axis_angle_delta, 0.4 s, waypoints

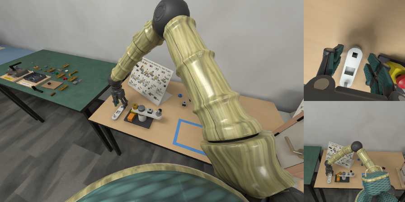R 777 41 52, 0 0 -100, -59 -81 -1, 64. Base. Head -16 45. Camera 129 -23 697, 68 -19 -71, -27 -96 0

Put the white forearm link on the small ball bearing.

position: 0.0 -0.2 -3.0; rotation: 0.02 0.01 1.00 0.5
base: 0.0 0.0 0.0
head: 0.1 0.0
